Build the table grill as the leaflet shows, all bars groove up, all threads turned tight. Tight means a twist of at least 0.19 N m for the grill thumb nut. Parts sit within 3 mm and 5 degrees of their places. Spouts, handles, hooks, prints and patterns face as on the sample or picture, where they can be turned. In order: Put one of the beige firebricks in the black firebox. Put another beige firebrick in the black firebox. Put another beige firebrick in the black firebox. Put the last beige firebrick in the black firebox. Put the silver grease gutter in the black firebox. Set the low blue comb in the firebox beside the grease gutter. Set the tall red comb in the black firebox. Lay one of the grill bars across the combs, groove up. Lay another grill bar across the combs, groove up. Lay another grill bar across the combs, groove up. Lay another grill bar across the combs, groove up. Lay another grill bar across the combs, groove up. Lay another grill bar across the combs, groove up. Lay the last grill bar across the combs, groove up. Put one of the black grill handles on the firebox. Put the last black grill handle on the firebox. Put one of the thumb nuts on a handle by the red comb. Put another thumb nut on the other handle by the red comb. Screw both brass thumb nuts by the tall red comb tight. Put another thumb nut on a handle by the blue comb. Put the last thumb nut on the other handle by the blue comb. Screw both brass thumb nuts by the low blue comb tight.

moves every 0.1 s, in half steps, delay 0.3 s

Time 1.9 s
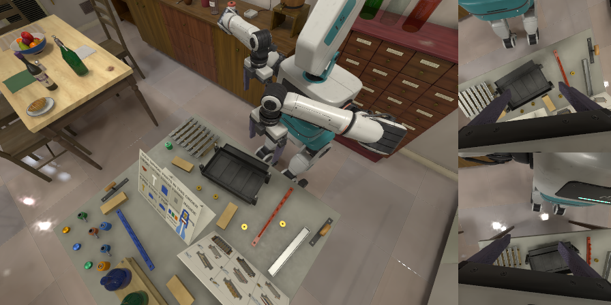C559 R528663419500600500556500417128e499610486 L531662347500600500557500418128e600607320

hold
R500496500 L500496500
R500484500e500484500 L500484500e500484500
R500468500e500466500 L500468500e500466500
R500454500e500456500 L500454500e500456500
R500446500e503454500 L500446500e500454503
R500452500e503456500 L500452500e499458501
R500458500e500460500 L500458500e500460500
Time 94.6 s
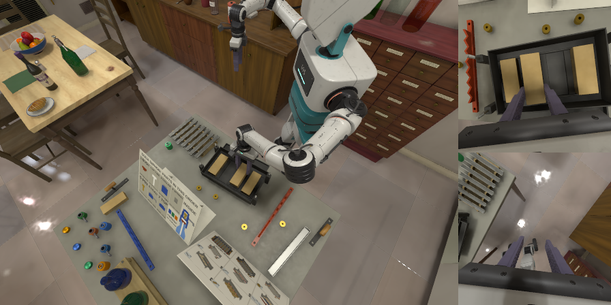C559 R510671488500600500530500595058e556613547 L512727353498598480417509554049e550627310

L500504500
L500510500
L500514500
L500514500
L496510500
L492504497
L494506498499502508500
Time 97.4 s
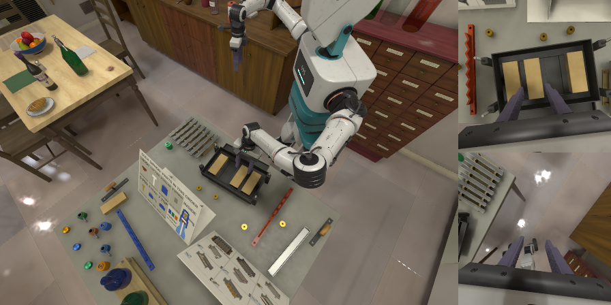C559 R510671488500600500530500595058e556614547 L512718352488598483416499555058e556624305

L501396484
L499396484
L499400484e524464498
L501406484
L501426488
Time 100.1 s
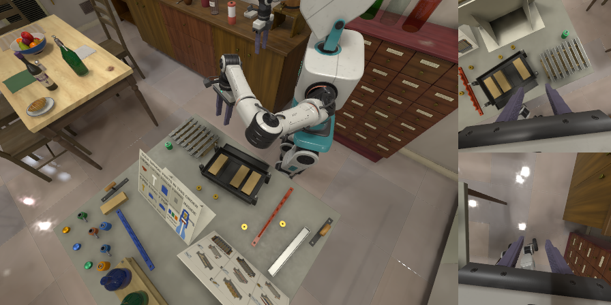C559 R548671527500600500568500573058e611614560 L488670396482598489449500586058e524607328

B500500426
B500500431
B500500436
R499500498 B500500443
B500500450
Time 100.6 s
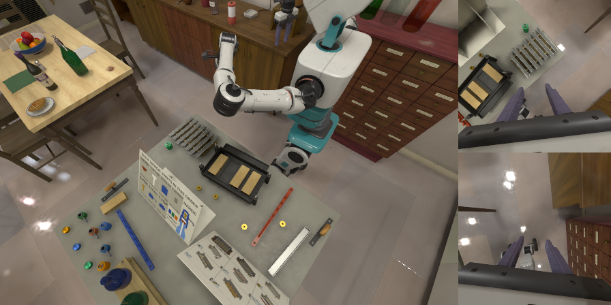C559 R580671542500600500587500550058e651614555 L485670434479598495476500597058e499607359

L499500499500500500500 B500500458
B500500467
B500500477
R498500499 B500500487
R496500499 L500500497 B501500496
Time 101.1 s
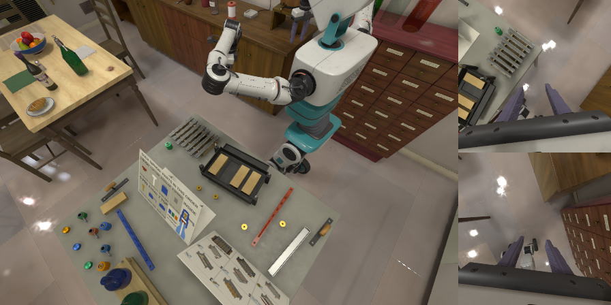C559 R603671546500600500595500532058e677614544 L489670458479598499495500600058e488607384

B506500500
B515500501
B524500500
R499502504 B532500500
B539500499
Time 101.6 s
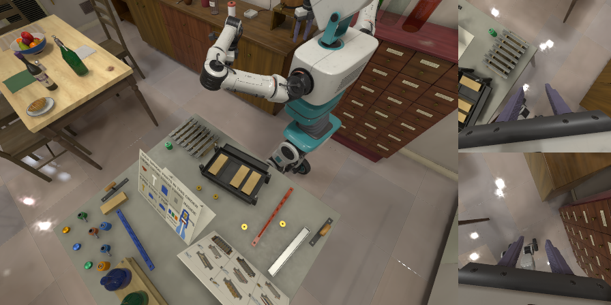C559 R606671547500600500596500529058e681614542 L489669463479598500498500600058e486607390

B547500499
B553500499
B558500500
B562500500
B566500499
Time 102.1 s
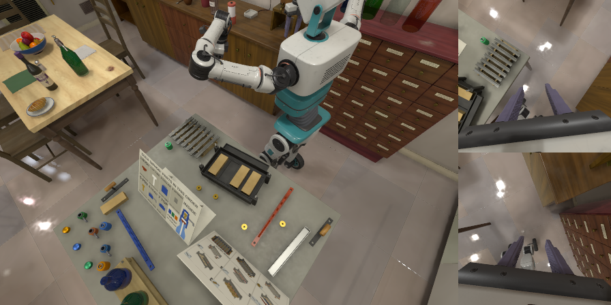C559 R593671564500600500596500529058e669614556 L476669479479598500498500600058e474607404

B568500499
B570500499
B570500499
B569500499
B567500500
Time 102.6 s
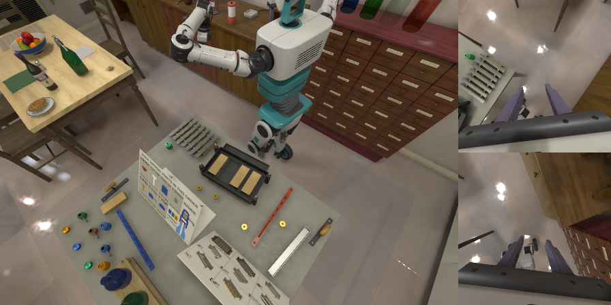C559 R571671591500600500596500529058e648614583 L454670508479598500499500600058e452607432

B564500500
B560500499
B555500499
B549500500
B542500500
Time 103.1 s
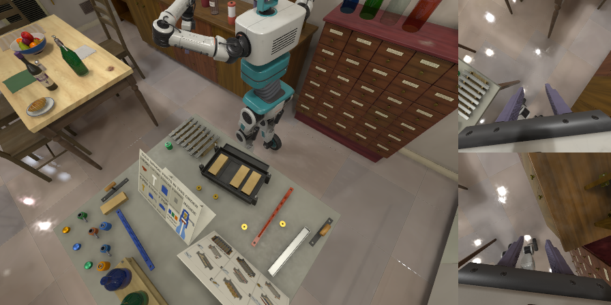C559 R548671620500600500596500529058e625614612 L431670537479598500499500600058e429607461

B535500500
B527500500
B519500500
B510500499
B504500501
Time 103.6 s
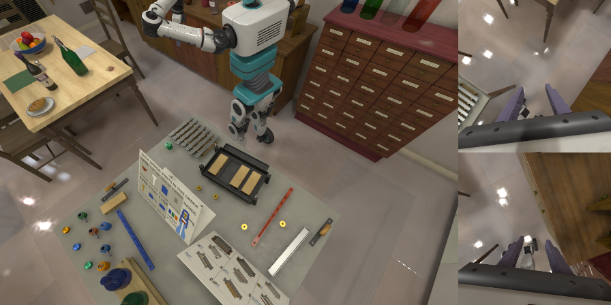C559 R534671639500600500596500529058e609614632 L416670555479598500499500600058e413607481

B504500505
B509500512
B515500519
B521500525
R497500500 B526501531
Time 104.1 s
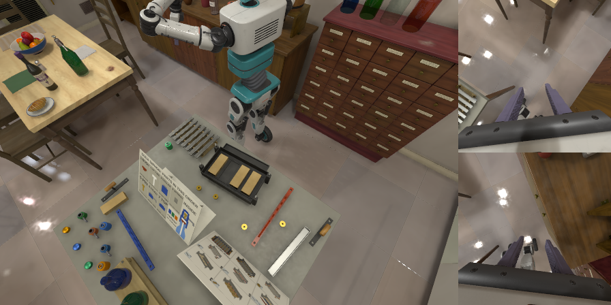C559 R530671642500600500596500529058e605614637 L413669558479598500498500600058e409607485

L499500499 B530501537
B534501543
B539502549
B543502555
L497502500500498500500 B547503559
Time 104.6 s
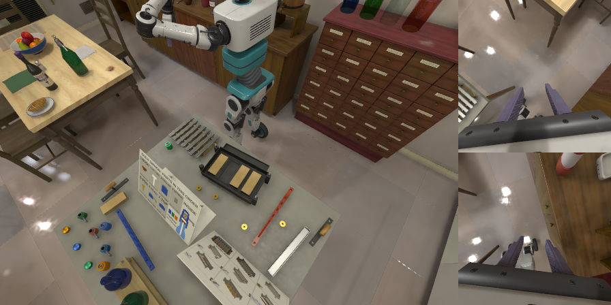C559 R507671651500600500592500540058e585614652 L401670553479598497487500599058e406607481

R497500500 B551503564
B554503568
B557503572
B559504574
B561505577
